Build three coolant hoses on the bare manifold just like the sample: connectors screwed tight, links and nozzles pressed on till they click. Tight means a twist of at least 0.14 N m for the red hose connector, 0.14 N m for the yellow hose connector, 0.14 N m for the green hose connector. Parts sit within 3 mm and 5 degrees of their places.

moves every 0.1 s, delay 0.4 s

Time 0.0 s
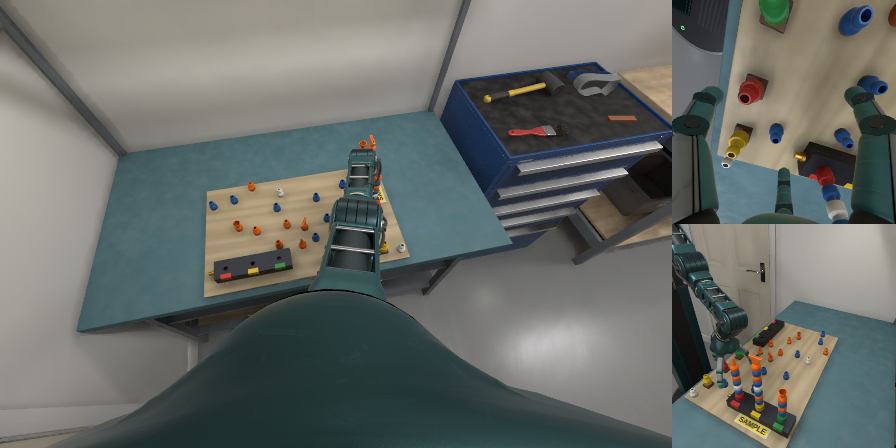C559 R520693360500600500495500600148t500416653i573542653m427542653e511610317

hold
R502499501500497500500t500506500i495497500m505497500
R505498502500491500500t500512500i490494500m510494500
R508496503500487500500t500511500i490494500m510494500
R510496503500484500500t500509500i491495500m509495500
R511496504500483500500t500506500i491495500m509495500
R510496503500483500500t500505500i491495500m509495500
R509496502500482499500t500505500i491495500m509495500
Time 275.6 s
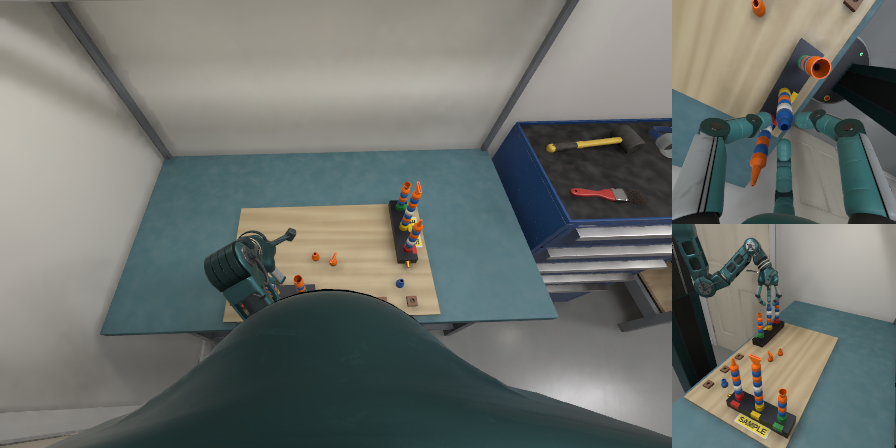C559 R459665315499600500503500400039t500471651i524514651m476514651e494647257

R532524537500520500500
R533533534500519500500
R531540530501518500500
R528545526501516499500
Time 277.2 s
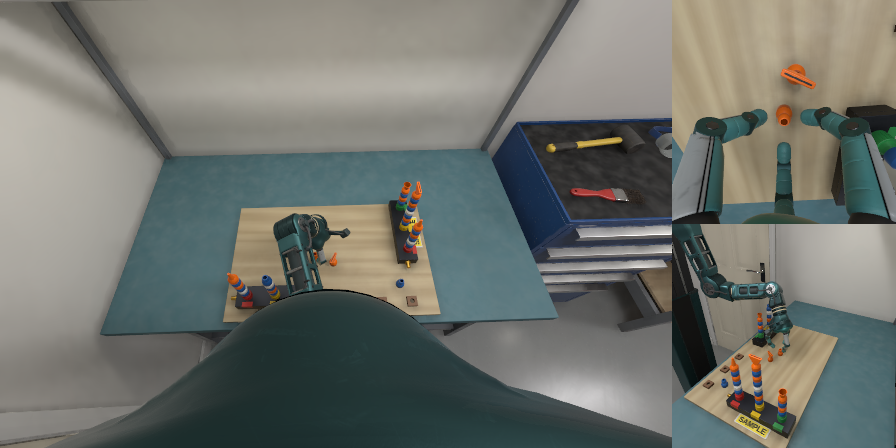C559 R486701346500600500446500416046t500469652i527516652m473516652e495644268

R500516500t500508500i494496500m507496500
R500528500t500512500i490494500m510494500
R500526500t500512500i490494500m510494500
R500516501t500503499i497498499m503498499
R500507501t500513494i484491492m516491492
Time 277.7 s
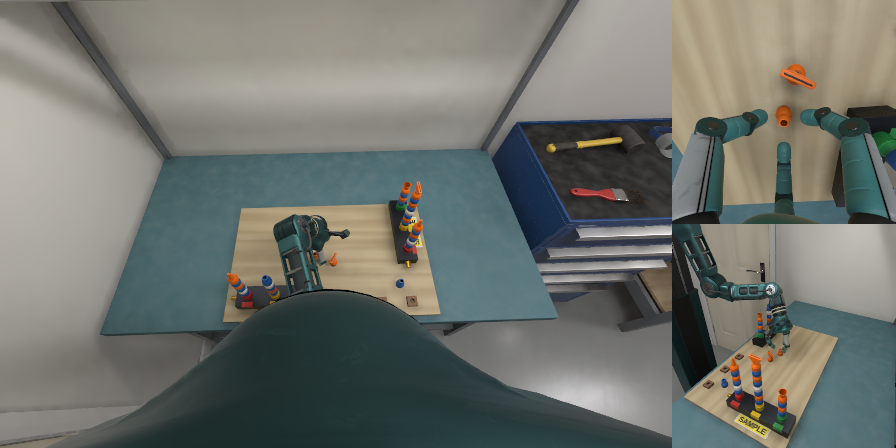C559 R486704347500600500446500416041t500472652i525515652m475515652e495644268

R500504499t500522488i472484481m528484481
Rt500530482i464479472m536479472
Rt500528482
Rm534480473
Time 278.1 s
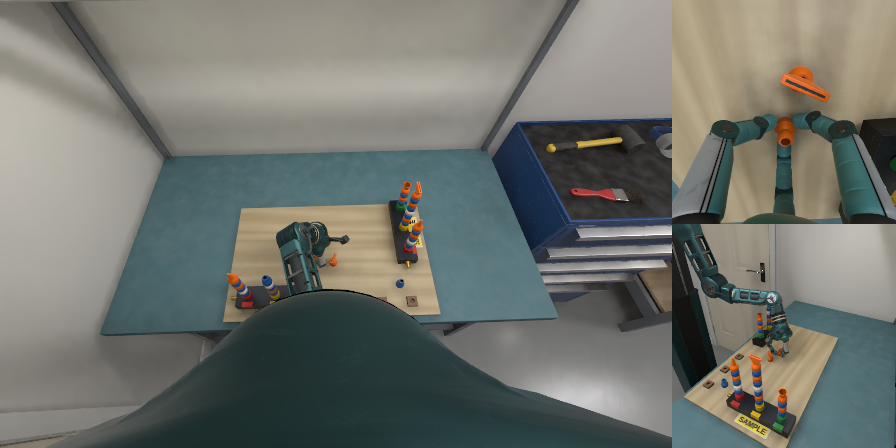C559 R486711347500600500446500416022t500482651i517510651m483510651e495644269

R499501499
R499493498t500527483i466480473
R499483498
R499472498500499500500
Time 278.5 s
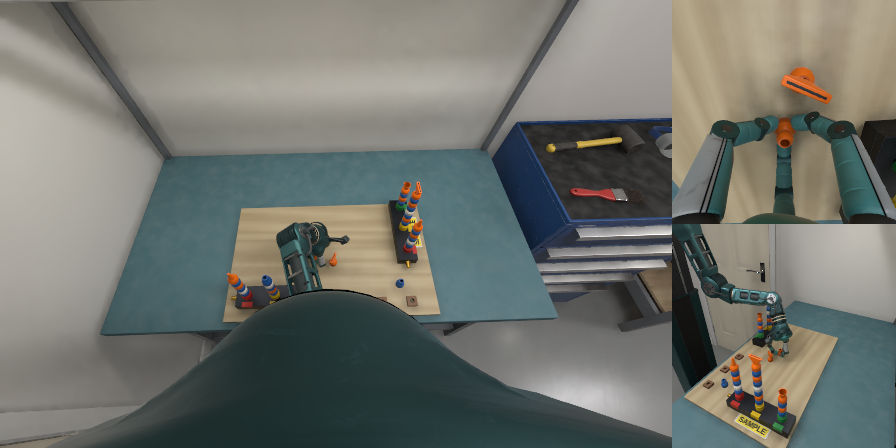C559 R486711347500600500446500416018t500484650i516509651m485509651e495644269

R497464495500498500500
R492455488500495500500
R486450481500491500500
R483449476499489500500
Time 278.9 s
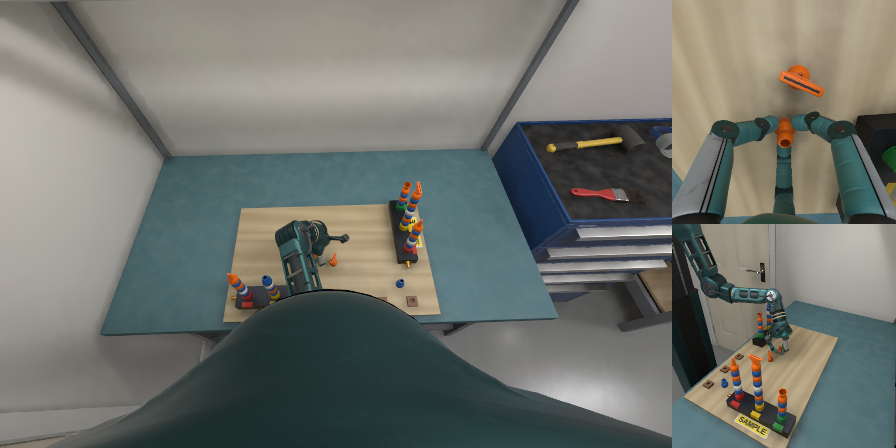C559 R486705346500600500446500416018t500484650i516509651m485509651e496645268

R481451472499487500500
R478453469499485500500
R476456467499483500500
R473460465499482500500
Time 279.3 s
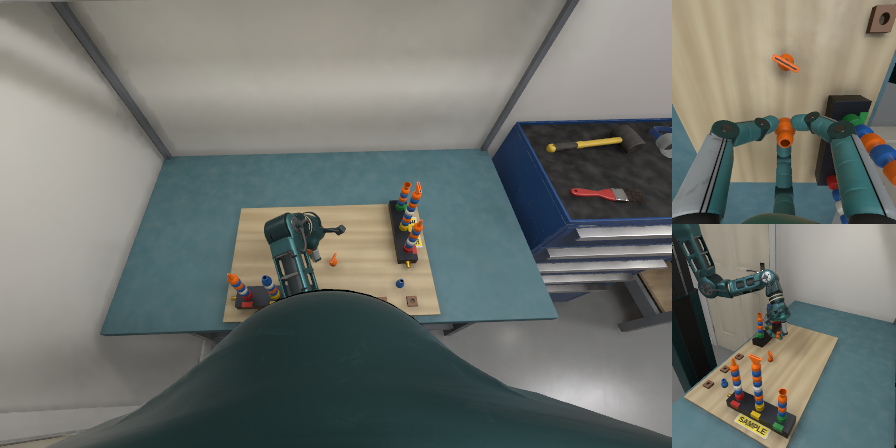C559 R481685339500600501456501410018t500484650i516509651m485509651e496646264

R470464465499480500500
R468471467499479500500
R469478471499480500500
R477488480499486500500
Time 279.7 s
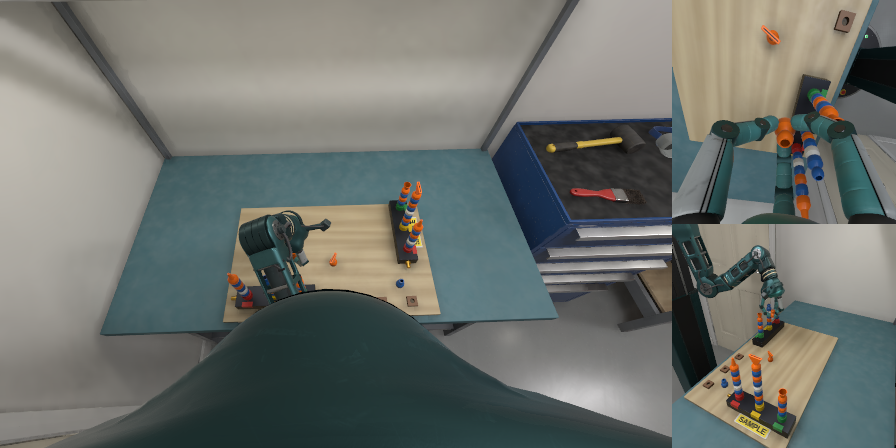C559 R471667326500600501477501403018t500484650i516509651m485509651e494646260

R486496489499492500500
R494503496
R498505499
R500505500
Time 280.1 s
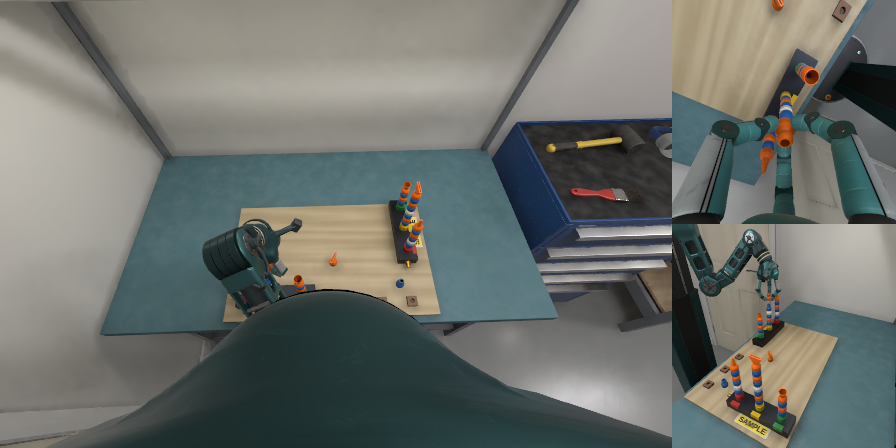C559 R460658314500600501503501400018t500484650i516509651m485509651e491646260

hold
hold
hold
R500511501
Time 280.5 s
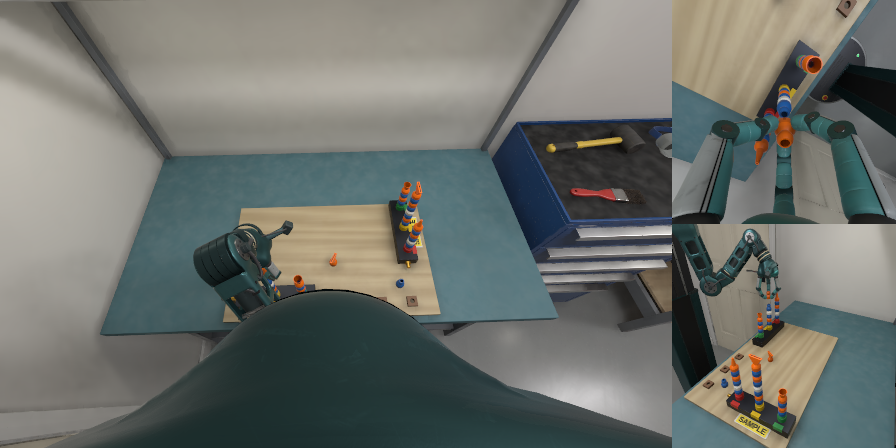C559 R458659313500600500506500400018t500484650i516509651m485509651e491646259

R500521501
R501522501
R500516500
R500512500
R500511499
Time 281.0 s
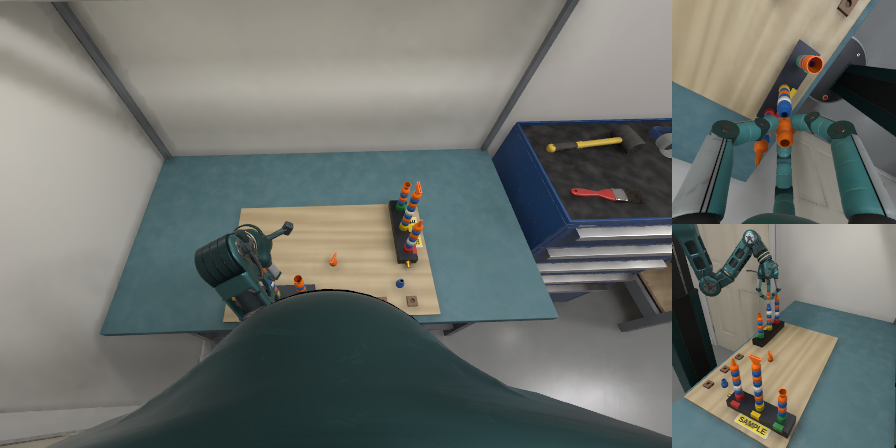C559 R458662313500600500505500400018t500484650i516509651m485509651e493646257

R500513500
R501515499499500500500
R501516498498500499500
hold
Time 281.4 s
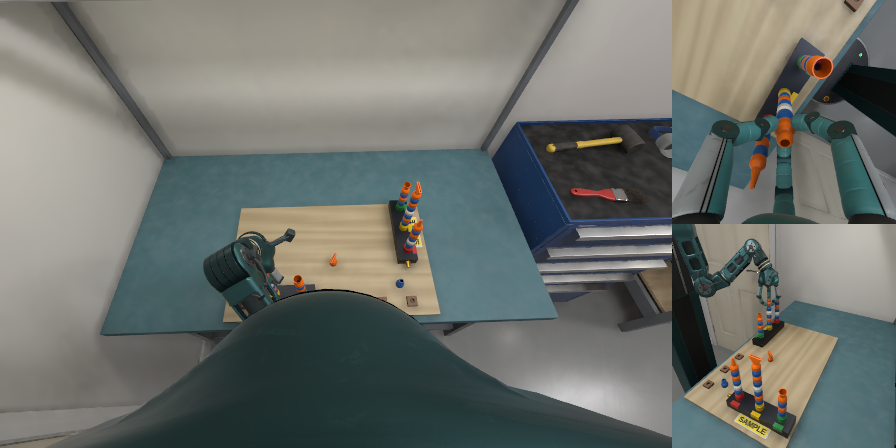C559 R458669314500600500505500400018t500484650i516509651m485509651e496647254

hold
hold
R501507500t500515493i481489489m519489489
R501501500499500499500t500499500i499500500m501500500
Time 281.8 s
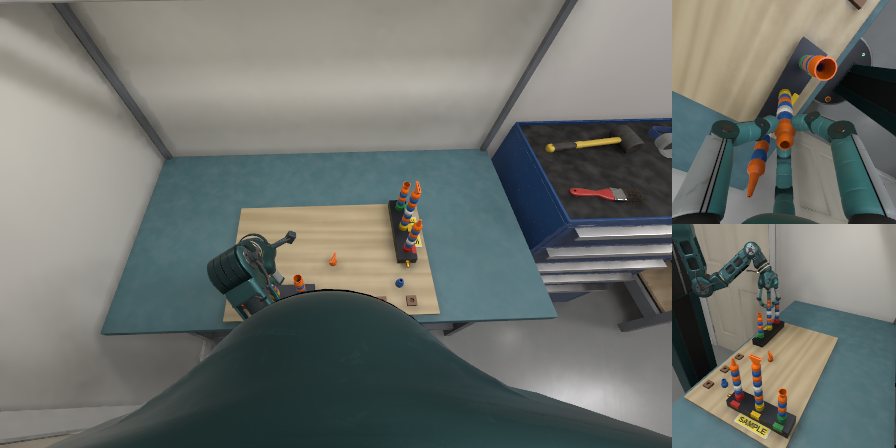C559 R458670315499600501505501400018t500484650i515509650m485509650e495647255

R500500500i501500500m499500500
R500499500500500500500t500499500
R500491500t500499500i501500500m499500500
R501481500t500498500i501501500m499501500
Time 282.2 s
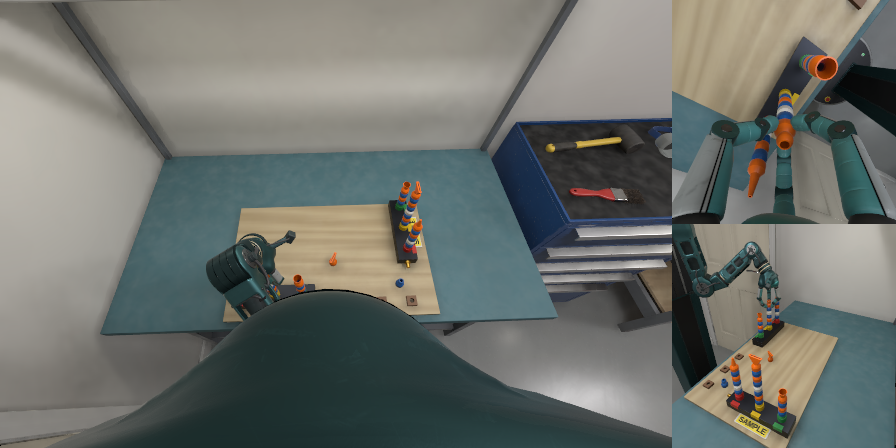C559 R458670314500600500506500400019t500484651i516509650m484509650e495647255

R501475500t500489501i508505501m492505501
R505475501500501500500t500488501i509505501m491505501
R517478505500506500500
R532482510499511500500i504502501m496502501
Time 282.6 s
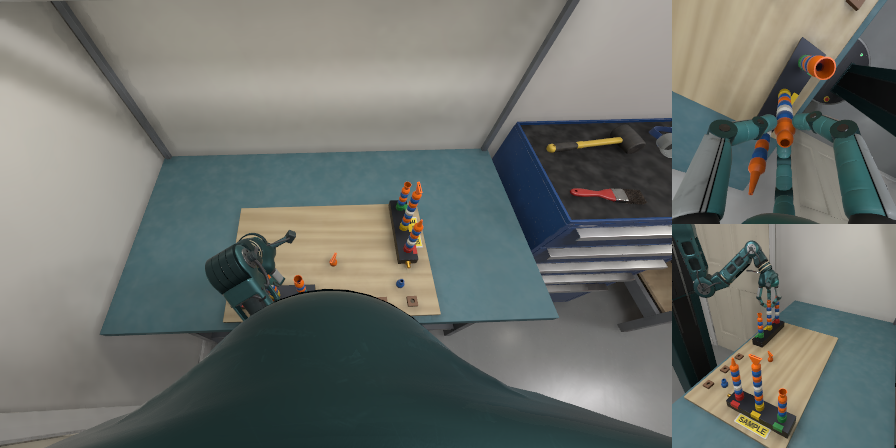C559 R458667313500600500505500400023t500481651i518510651m482510651e494647255

R550488514499518500500
R563494516500523500500t500499501
R571503514500525499500
R571511510500526499500
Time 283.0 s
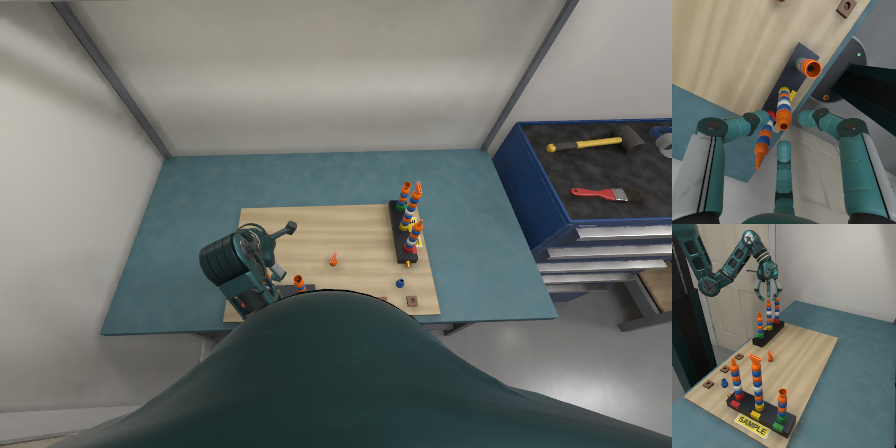C559 R463658315500600501500501400044t500470652i526515652m474515652e493646260

R570518507500526499500
R568523504500525499500
R565528502500524498500
R562533501500523498500
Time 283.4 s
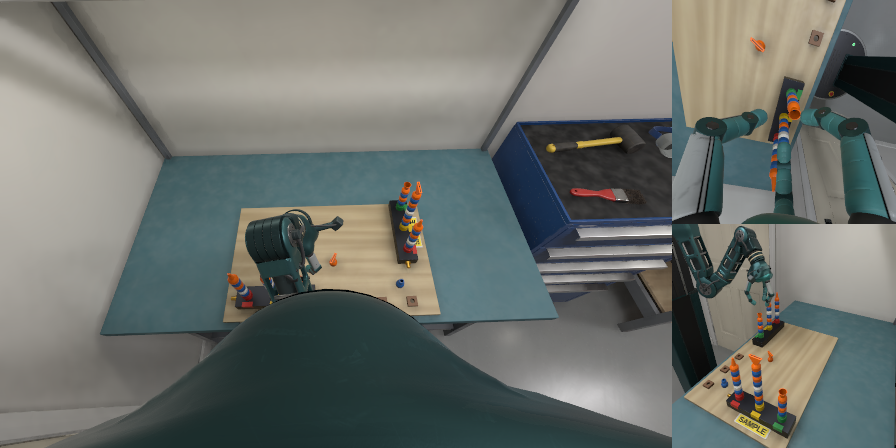C559 R488656321499600500469499405046t500468653i527516652m473516653e498646260

R559537502500521499500
R556541502500519499500
R551545502501517498500
R547548502501515498500
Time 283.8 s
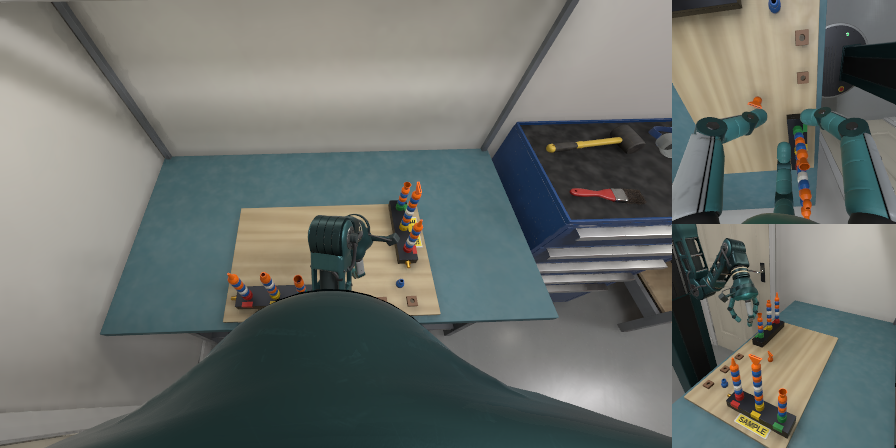C559 R516666322499600500438499422046t500468653i527516652m473516653e503647255

R540546502501513499500
R534541503501510499500
R524531503500507499500
R516522502500504499500
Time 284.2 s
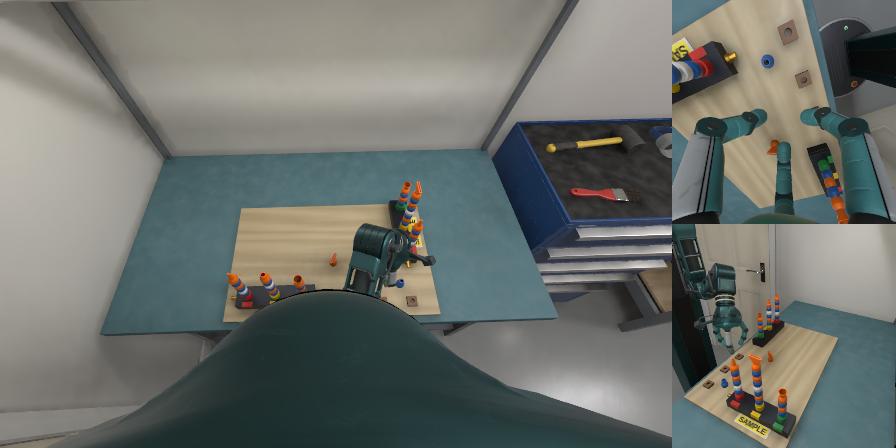C559 R538683323499600500420499441046t500468653i527516652m473516653e505647254

R507514501
R502510500
hold
R499502500
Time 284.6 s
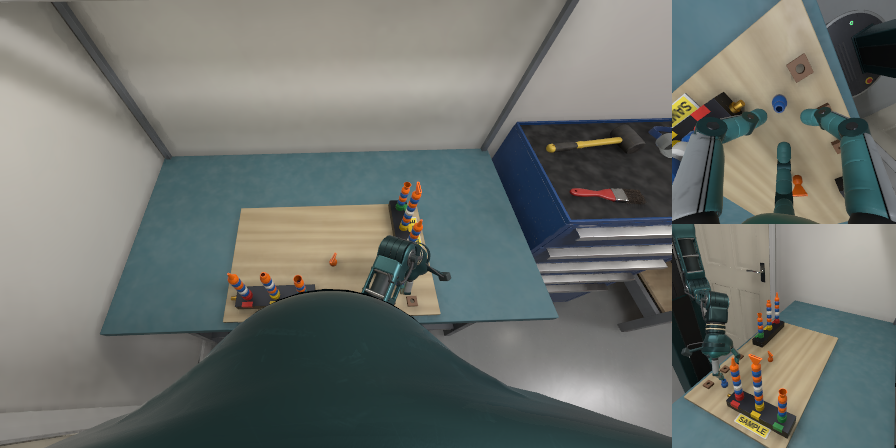C559 R551698324499600500412499452046t500468653i527516652m473516653e507647257

hold
hold
R500516500t500504500i498499500m503499500
R500529500t500509500i493496500m507496500
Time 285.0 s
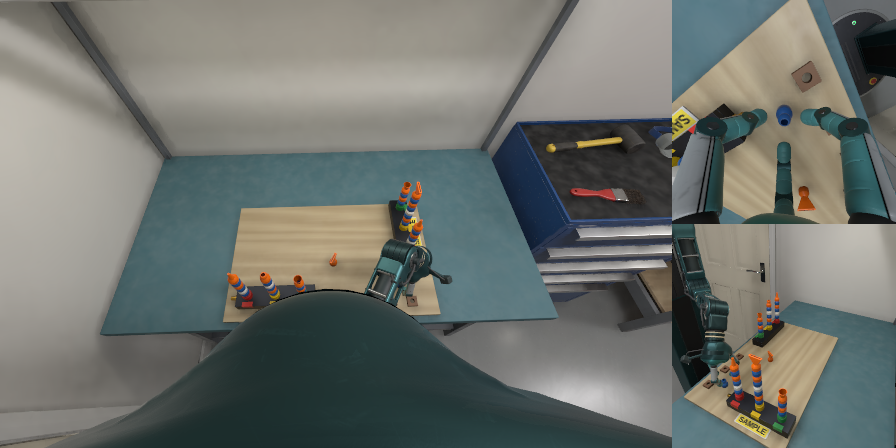C559 R552701324500600500412499452046t500468653i527516652m473516653e507647257

R499528499t500513500i490494500m511494500
R500516500t500512500i489494500m511494500
R500507500t500505498i495497498m506497498
R499504499t500514493i482490490m518490490
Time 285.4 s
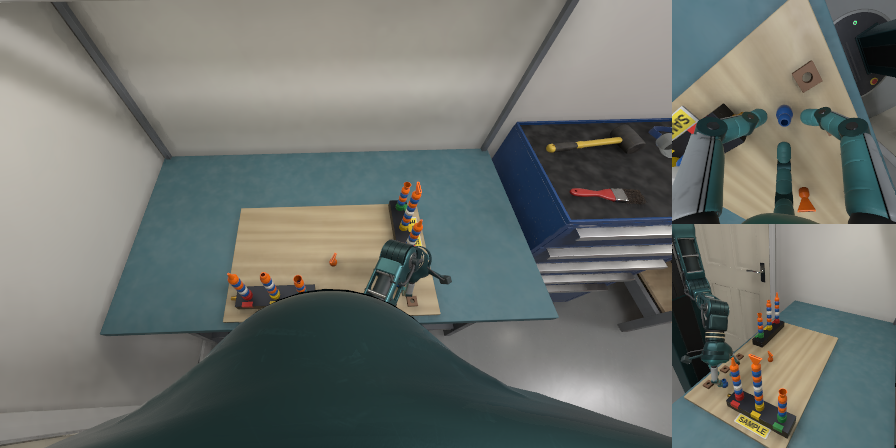C559 R552707324499600500412499452040t500472653i525514653m475514653e507647257

Rt500524486i471483479m529483479
R499503500t500527484i467481475m532481475
Rt500528483i466480473m534480473
R499501499
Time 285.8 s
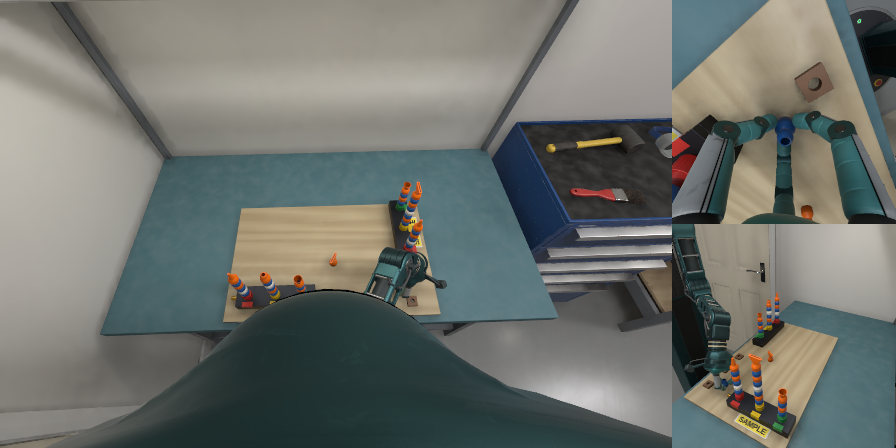C559 R552711325500600500412500452022t500482652i517510652m483510652e507647258

R499495499500500500500
R497486499i467481474m533481474
R489477499500497500500
R478471497500494500500
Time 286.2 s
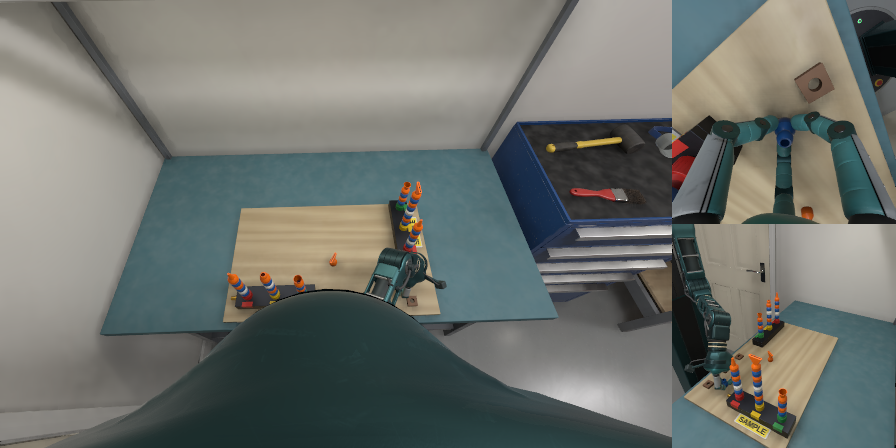C559 R552711325500600500412500452018t500484651i516509651m485509651e507647257

R465464495500491500500
R455458494500488500500
R449457494499484501500
R446459494499482501500
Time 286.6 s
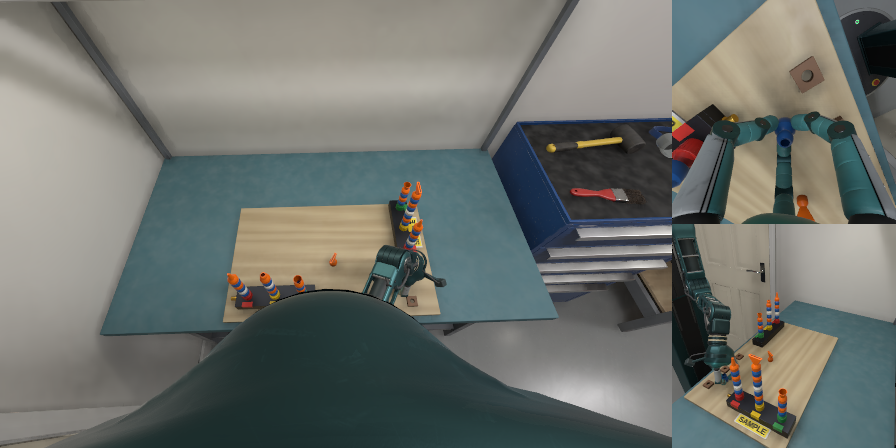C559 R547703323500600500414501449018t500484651i516509651m485509651e505647254

R443462494499480501500
R440465493499478501500
R437468494499476501500
R435470494500475501500
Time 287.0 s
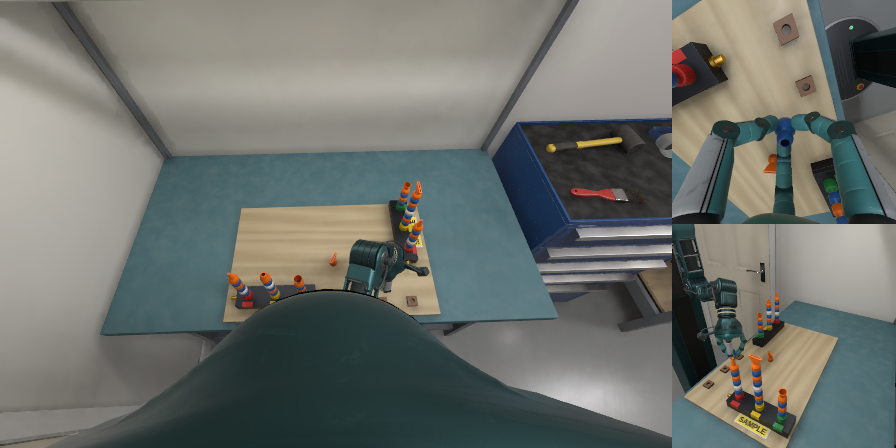C559 R528686321501600501426501432018t500484651i516509651m485509651e502647247

R434471494500474501500
R433470493499474501500
R433469493499474501500
R433468494499475502500
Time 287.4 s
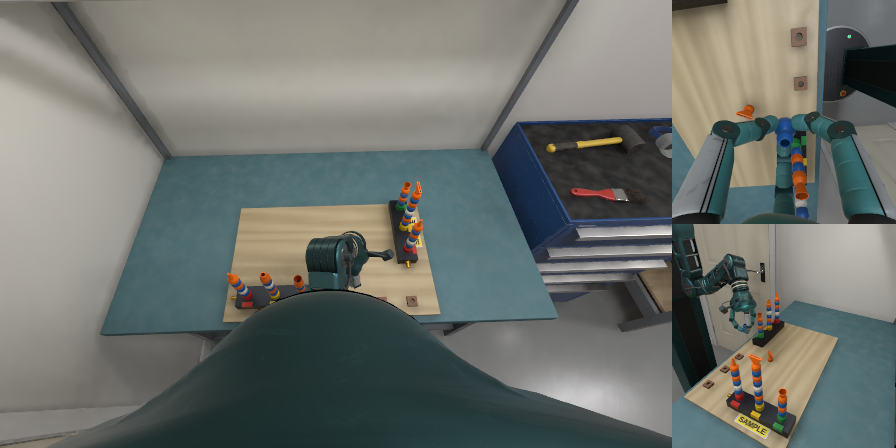C559 R502672318501600501452501412018t500484651i516509651m485509651e502647246

R437471496500479502500t500526484i468481475m532481475
R444474498501482502500
R460483499501488502500
R476491499500493502500
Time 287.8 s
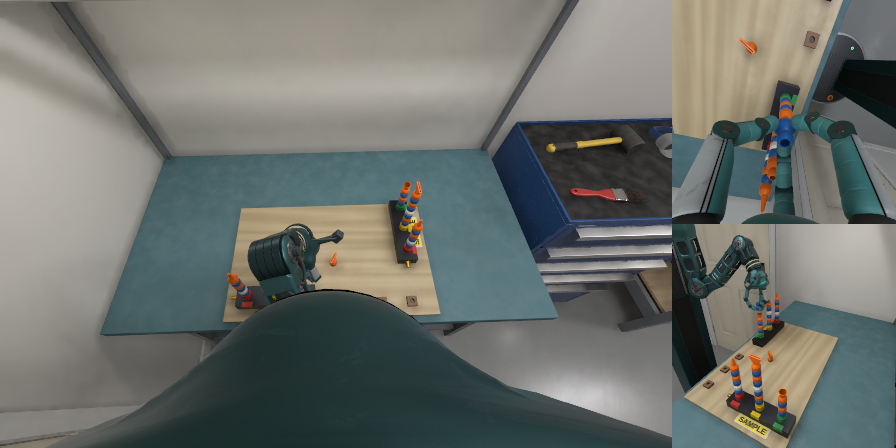C559 R476660315501600501486501401018t500484651i516509651m485509651e497647255

R492501498499497501500
R500506496498499499500
R503506497498500499500
hold
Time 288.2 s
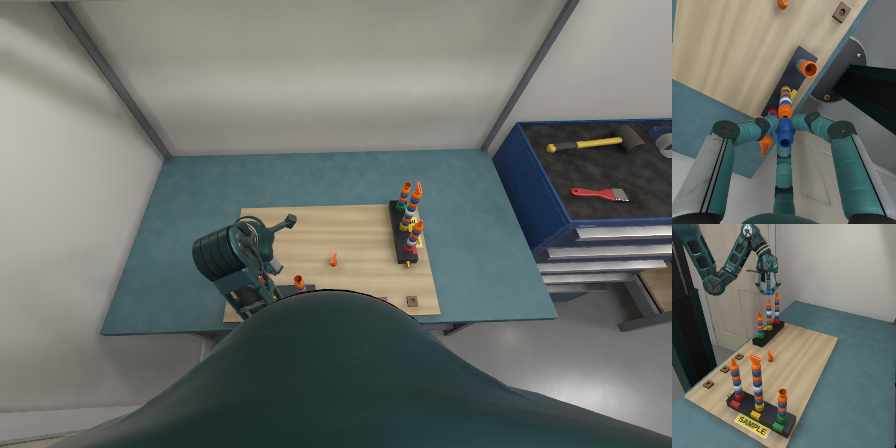C559 R459652314499600502505502400018t500484651i516509651m485509651e488645263

hold
hold
hold
R500511500t500528483i466480474m534480473
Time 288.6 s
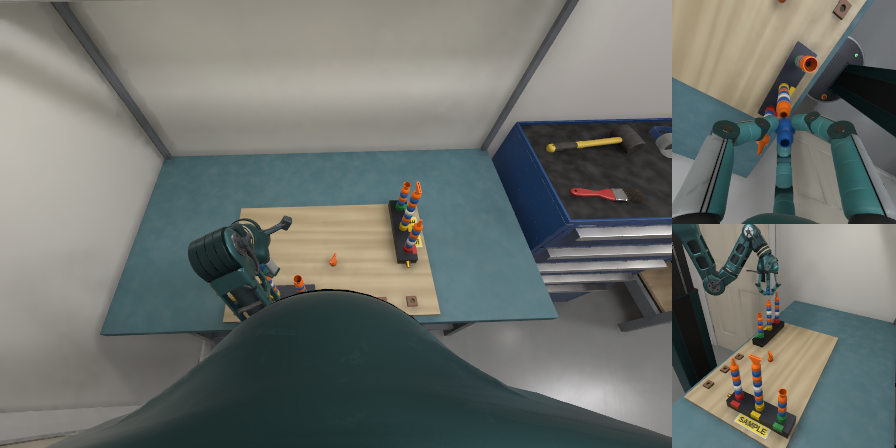C559 R458654313500600500505500400018t500484651i516509651m485509651e488645262

R500521500t500528482i466480472m534480472
R500523500
R500516500
R500512500
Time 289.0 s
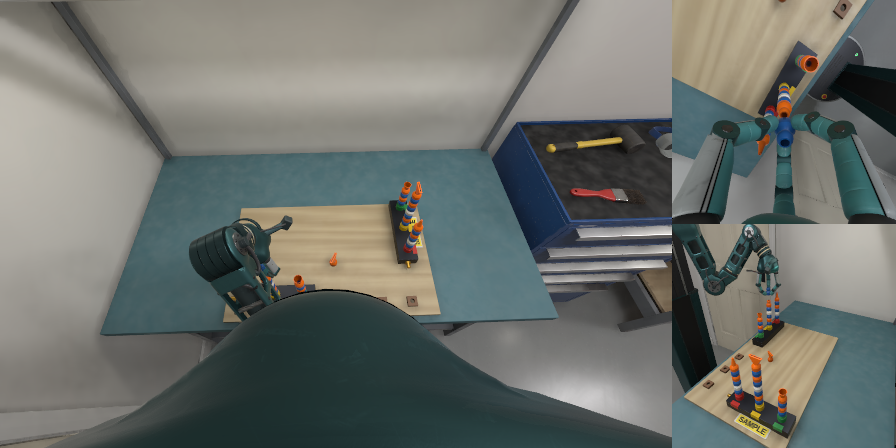C559 R458655313500600500505500400018t500484651i516509651m485509651e489645261

R500511500
R500514499
R500515499499500499500
R501515498
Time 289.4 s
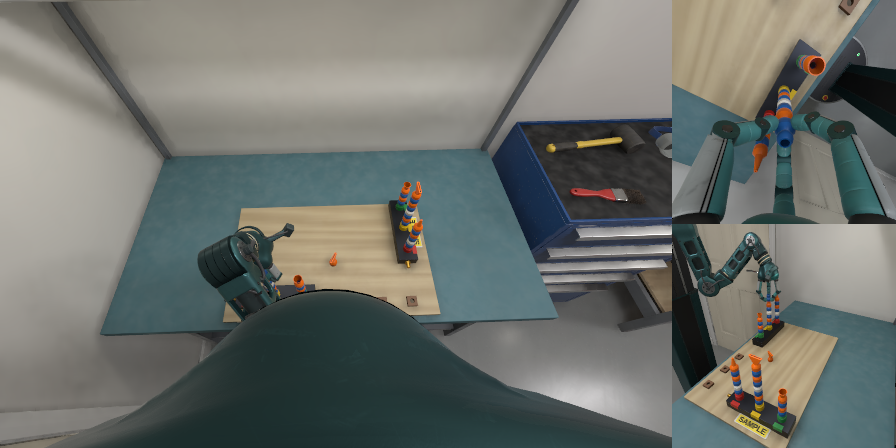C559 R458663313500600500505500400018t500484651i516509651m485509651e493646257

R501514499
hold
hold
hold
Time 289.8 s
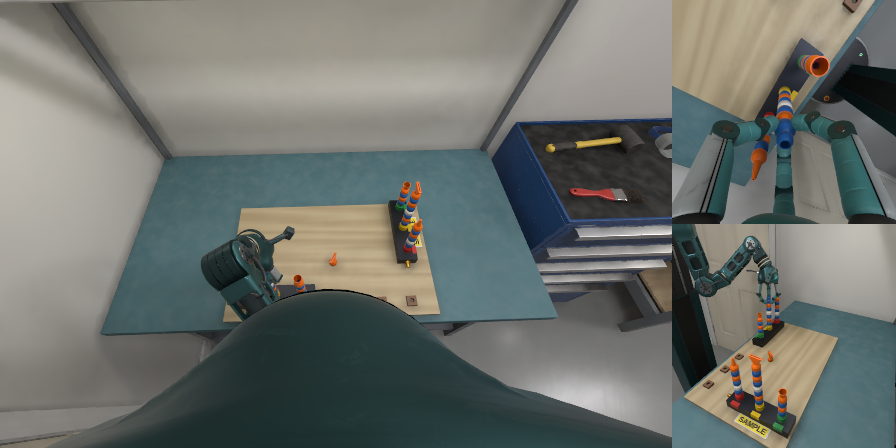C559 R458665314500600501505501400018t500484650i516509650m485509650e493647257

hold
R501506499t500515492i480489489m519489489
R500501500499500500500t500501500i499500500m501500500
R499500501t500499500i501500500m499500500
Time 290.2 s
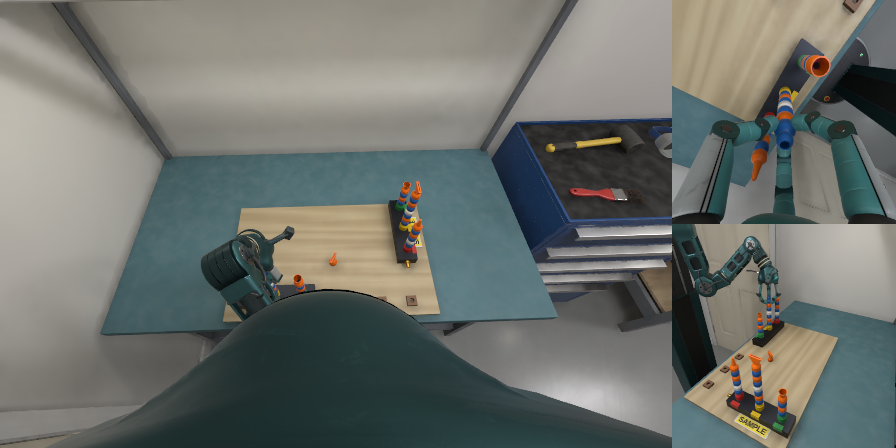C559 R458665314500600501505501400018t500484650i516509650m485509650e494647256

R500499501t500499500
R501491500t500498500i501500500m499500500
R501482499t500498500i501501500m499501500
R500477501t500490500i508505500m492505500
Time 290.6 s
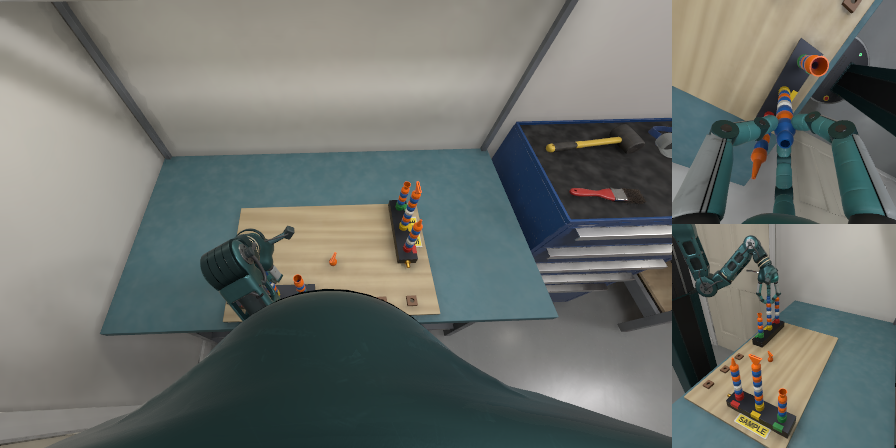C559 R458664313500600500505500400021t500482651i517510651m483510651e494647256

R500478506500502500500t500485501i513507501m487507501
R502479520501512501500t500487501i511506501
R504482535502522502500m493504501
R507487544503530503500
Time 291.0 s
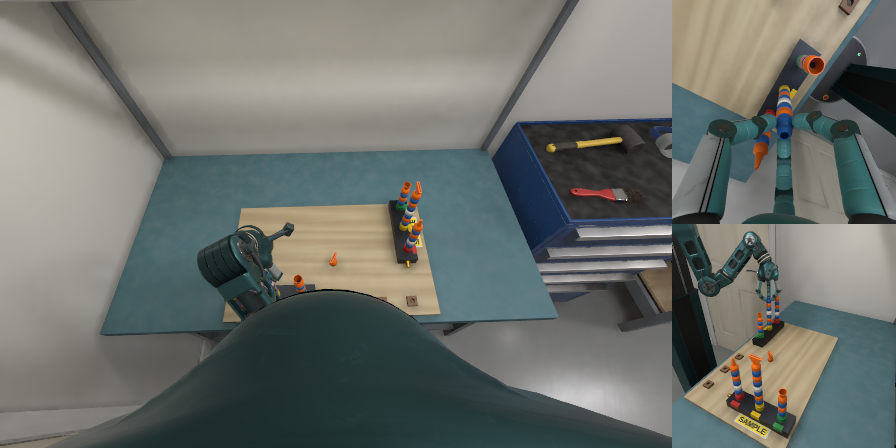C559 R458658314500600500505500400028t500478651i520511651m481511651e491646259

R511493545503533503500t500499500
R519503540503536503500t500499500
R526512534502537503500
R532522526502537503500
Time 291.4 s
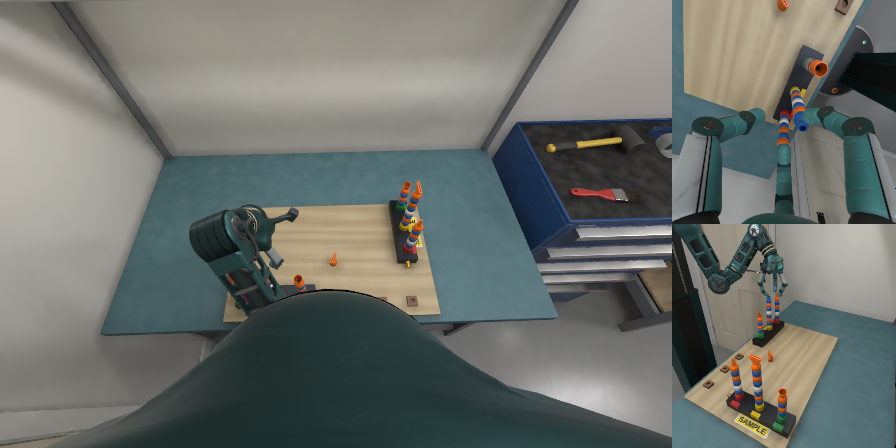C559 R460651326497600503479502402053t500465652i530517652m470517652e485642270

R535529521502537503500
R536534516501536503500
R535537514501535503500
R533540510501533502500
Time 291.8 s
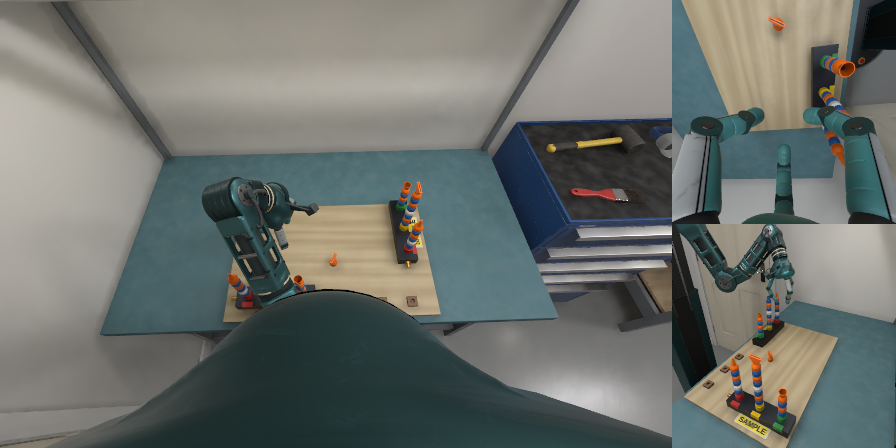C559 R470655340495600508433502426054t500465652i530517652m470517652e485640278

R531543507500532502500
R530545502498531501500
R529545498497529501500
R525542495496526500500
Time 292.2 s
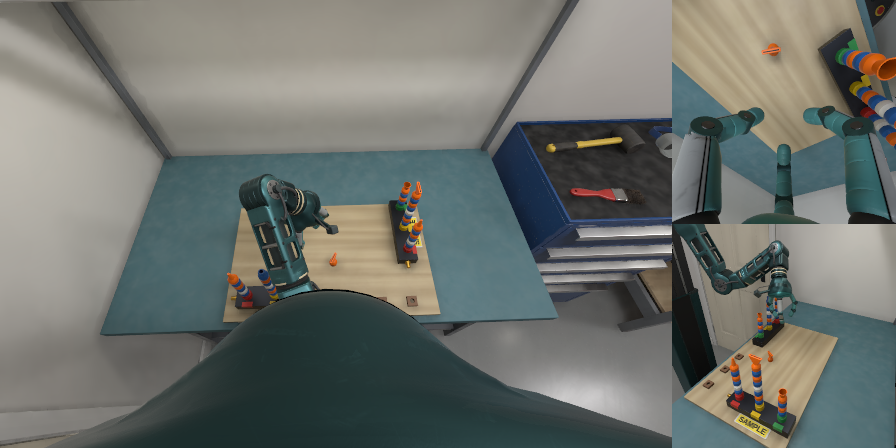C559 R484670346495599511405499468054t500465652i530517652m470517652e490641278

R520537494495522500500
R514526494495516499500
R509518493496510499500
R504512493497505499500
